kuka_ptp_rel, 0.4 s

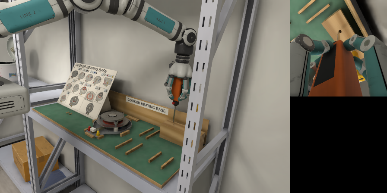R joints 28 55 55 1 71 61, 686 -322 226, -1 3 -100, 2 -100 -3, 41, tips 0 -28 146, 26 -10 146, 17 23 145, -19 23 145, -25 -10 146. Torso joints 839. Base. Camera -56 -703 451, 77 58 -28, 62 -78 6

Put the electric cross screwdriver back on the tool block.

PTP_REL {A1 0.24, A2 0.44, A3 -0.75, A4 0.15, A5 0.26, A6 0.15}
GRIP(26.2)
